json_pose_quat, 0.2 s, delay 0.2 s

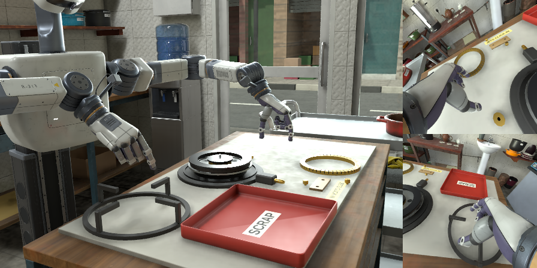R 443 -16 122, 0 42 -91, 100 0 -1, 55, tips 15 -1 125, 15 94 125, 7 44 74, -10 40 66, -21 39 60. L 502 493 91, 4 -16 -99, -95 -30 1, 53, tips 15 0 124, 15 -94 125, 6 -43 74, -10 -40 66, -21 -39 60. Base. Camera 1190 -592 406, -66 71 -23, 73 68 -3
{"right": {"position": [0.443, -0.016, 0.122], "rotation": [0.155, -0.693, -0.688, -0.151], "gripper": 0.055, "thumb": [0.015, -0.001, 0.125], "index": [0.015, 0.094, 0.125], "middle": [0.007, 0.044, 0.074], "ring": [-0.010, 0.040, 0.066], "little": [-0.021, 0.039, 0.060]}, "left": {"position": [0.502, 0.493, 0.091], "rotation": [0.051, 0.803, -0.590, 0.062], "gripper": 0.053, "thumb": [0.015, 0.000, 0.124], "index": [0.015, -0.094, 0.125], "middle": [0.006, -0.043, 0.074], "ring": [-0.010, -0.040, 0.066], "little": [-0.021, -0.039, 0.060]}, "base": [0.000, 0.000, 0.000]}

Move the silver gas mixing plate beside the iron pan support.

{"right": {"position": [0.444, 0.087, 0.102], "rotation": [0.185, -0.687, -0.678, -0.185], "gripper": 0.054, "index": [0.015, 0.094, 0.126], "ring": [-0.010, 0.040, 0.065]}, "left": {"position": [0.450, 0.415, 0.084], "rotation": [0.150, 0.760, -0.606, 0.178], "gripper": 0.054, "thumb": [0.015, 0.001, 0.124], "middle": [0.006, -0.044, 0.074]}}
